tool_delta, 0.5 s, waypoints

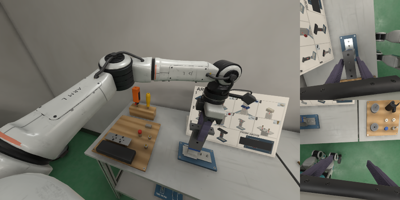R 461 227 -37, 0 100 0, 87 0 -49, 128. L 212 344 288, 0 100 1, -31 1 -95, 48. Base. Head 30 32. Camera 498, 0 53 85, 100 0 0

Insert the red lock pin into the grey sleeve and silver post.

R500500500 L491498433498493497492 B500500500 E499500
